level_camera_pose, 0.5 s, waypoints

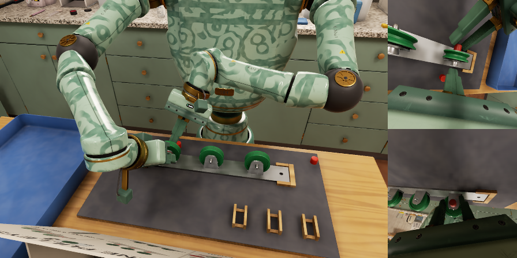R -84 471 474, 37 72 58, -93 32 19, 32. L -64 469 547, -44 86 -27, -90 -40 18, 0. Base. Camera 522, -1 62 78, 100 2 0
R479618368537572558407532519032 L484617387456586473410460518000 B500500500

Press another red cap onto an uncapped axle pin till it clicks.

R478616364537572558407532518032 L490615389462591483413471539000
